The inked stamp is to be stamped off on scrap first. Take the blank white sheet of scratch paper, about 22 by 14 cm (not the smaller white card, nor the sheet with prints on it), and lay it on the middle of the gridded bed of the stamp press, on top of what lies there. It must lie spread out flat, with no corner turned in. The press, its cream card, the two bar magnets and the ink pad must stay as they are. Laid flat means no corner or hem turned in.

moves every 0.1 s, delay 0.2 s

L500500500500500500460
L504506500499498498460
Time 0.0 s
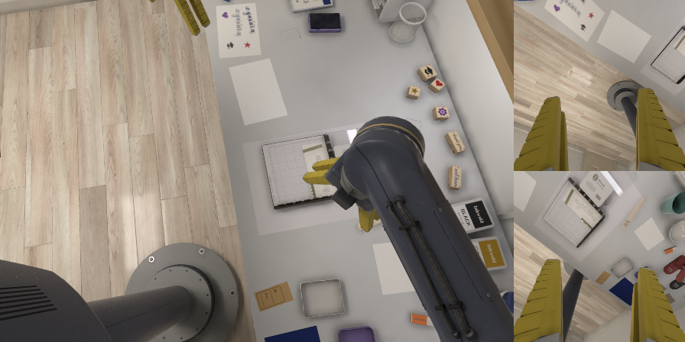C573 R539657285500600500574500433110e564600202 L454649389500600500574500433110e371607376

L511515500499494494460
L516523500498491490500
L518526499497490488460
L519528500497489488460
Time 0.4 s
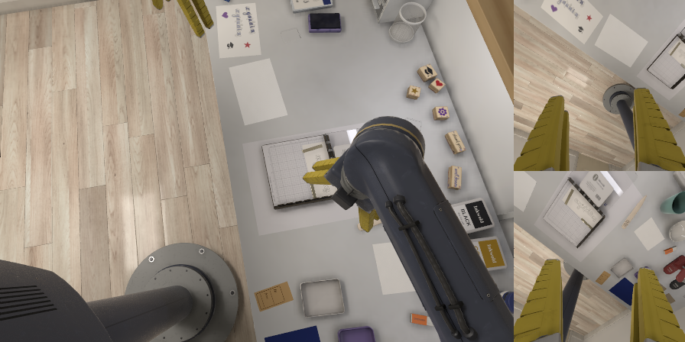C573 R539657285500600500574500433110e564600202 L459655389508600498579493439090e370612375

L520528500497488487500
L520528500498489487500
L519528500498489487500
L520528499497489487500
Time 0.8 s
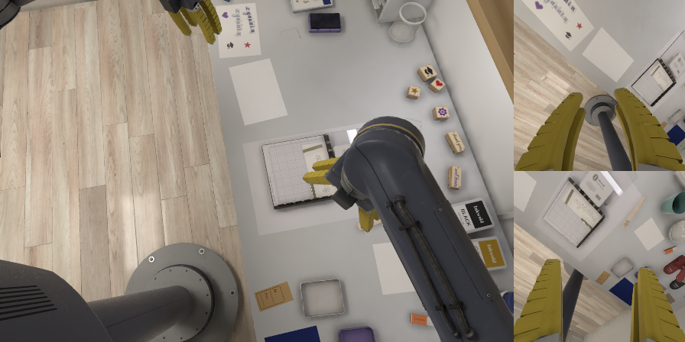C573 R539657285500600500574500433110e564600202 L467667389526596497585475454051e368624374

L520528500497489487500
L520528500498488487500
L520528500498488487500
L520528499497489487500
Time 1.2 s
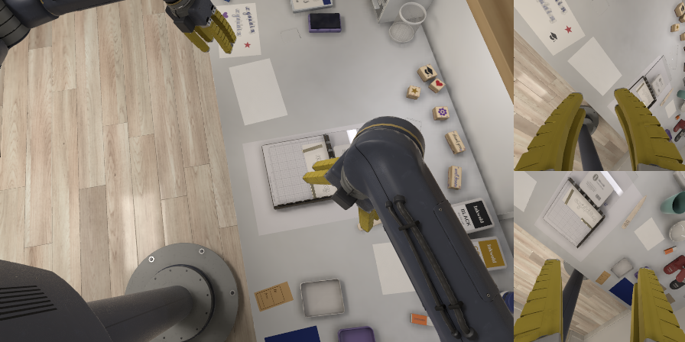C573 R539657285500600500574500433110e564600202 L476680389544590499586458471051e366635371

L520528500497489487500e498532488
L520528500498488487500
L520528500498488487500
L520528500497489487500
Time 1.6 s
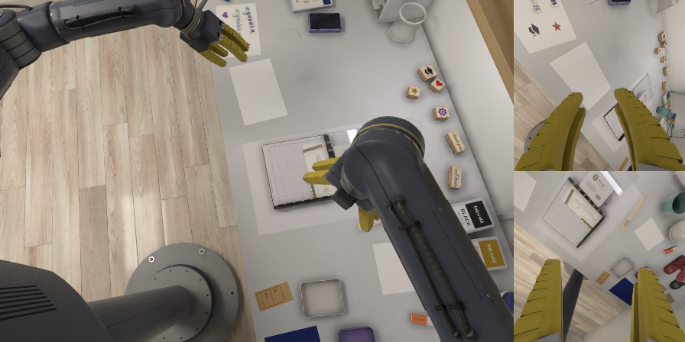C573 R539657285500600500574500433110e564600202 L485692389559580504580442487051e366648366

L519528500497488487500
L519528500498488488500
L520528500498488488500
L519526500498489488500
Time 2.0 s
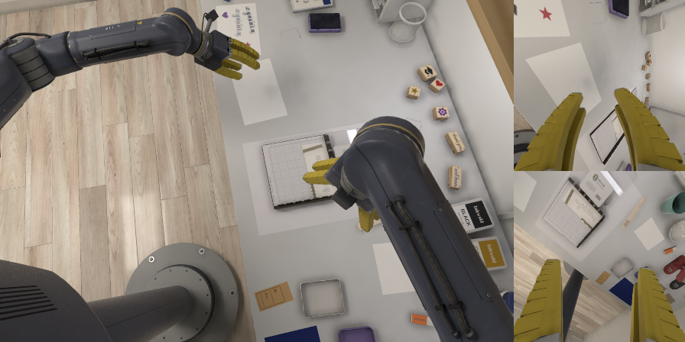C573 R539657285500600500574500433110e564600202 L494706389573567513567426505051e368661359

L517524500498490489500
L511516500499493492500
L505508500
L501502500500499499500
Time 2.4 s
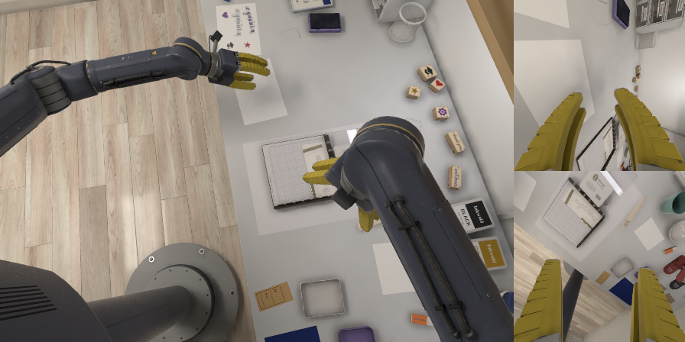C573 R539657285500600500574500433110e564600202 L500714389579558520556419514051e371673351

hold
hold
L501505501
L503512501
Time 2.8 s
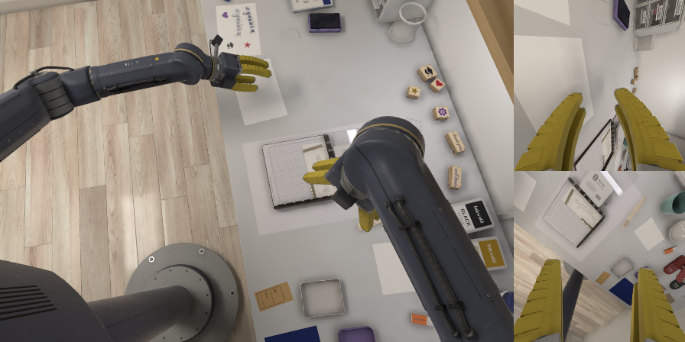C573 R539657285500600500574500433110e564600202 L500714389579557520555418515051e372674350

L504517501
L503518501
L502516500
L501515500
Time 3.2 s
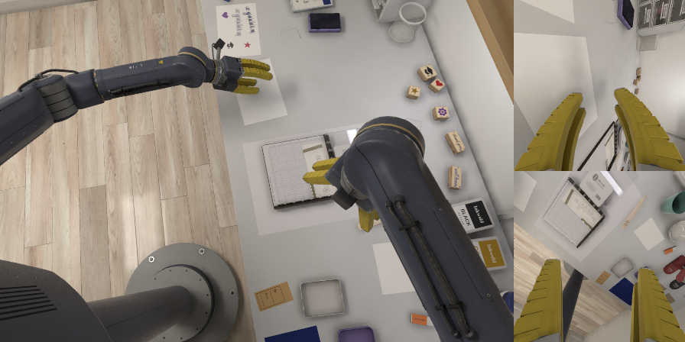C573 R539657285500600500574500433110e564600202 L502722389579557520556418515051e374675349

L500511501
hold
hold
L493502496
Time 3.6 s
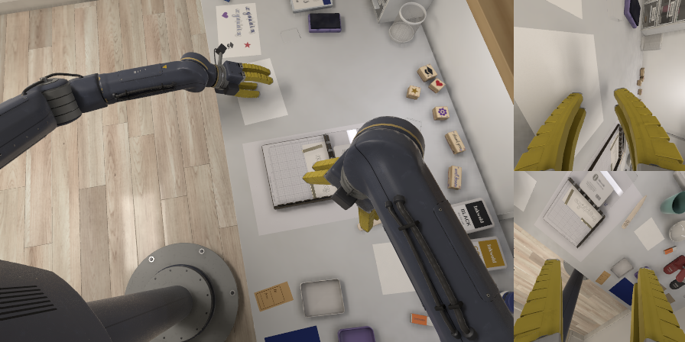C573 R539657285500600500574500433110e564600202 L502725389579557520555418515050e375676348

L484501491500501500500
L474501486500502500500
L468501482500503500500
L464501479500504500500
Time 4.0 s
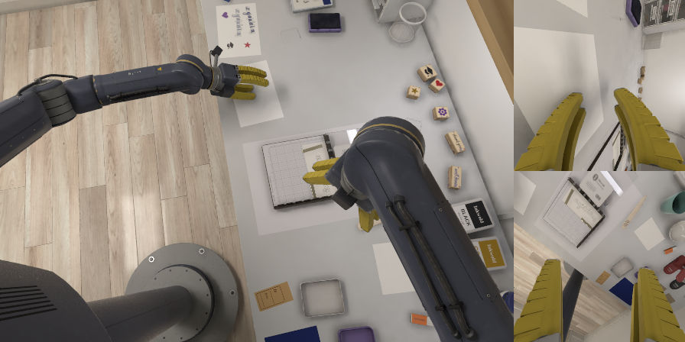C573 R539657285500600500574500433110e564600202 L494725385580557519556418513050e368677347

L463502479500504500500
L469502482500503500500
L477500486500503500500
L482494491
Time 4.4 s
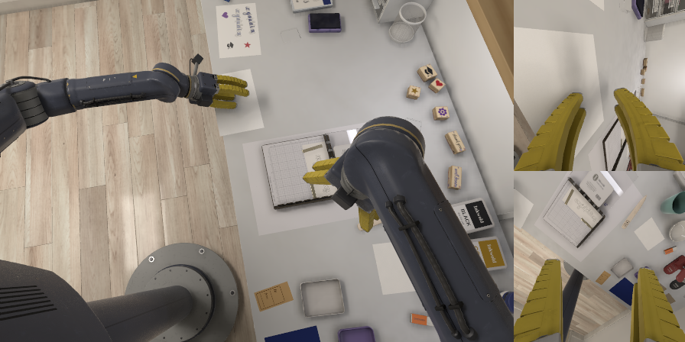C573 R539657285500600500574500433110e564600202 L481725378580557516556418511050e352676346

L483488496
L479490497
L473497495
L466501494e468485499
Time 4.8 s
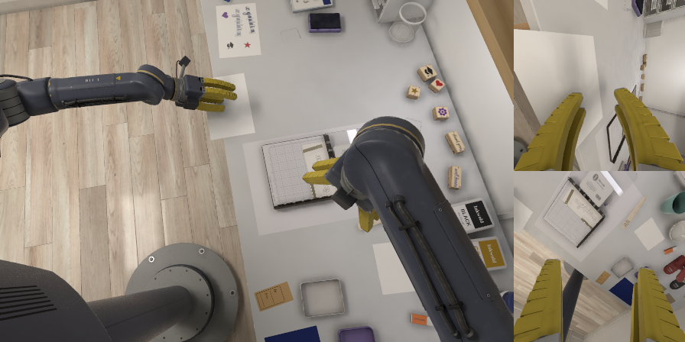C573 R539657285500600500574500433110e564600202 L473721375581557515556418510051e343673346

L464501493
L469506494
L478512496
L489519498
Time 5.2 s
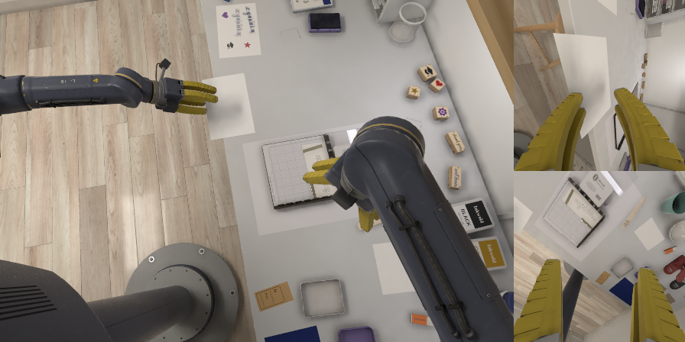C573 R539657285500600500574500433110e564600202 L457723372581557515556418510051e329667344

L497524500
L507521501
L514514502
L518507503
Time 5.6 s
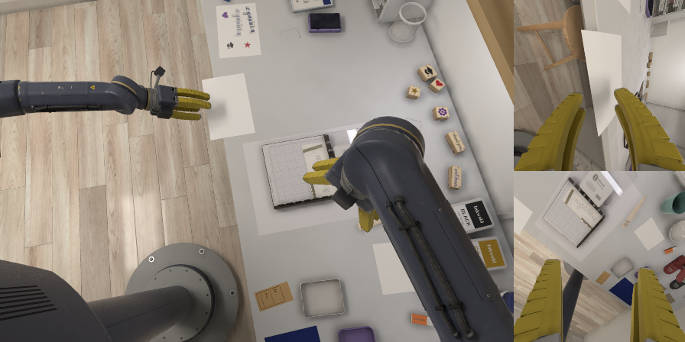C573 R539657285500600500574500433110e564600202 L457731372581557515556418510051e330669343

L517502504
L511500502
hold
hold
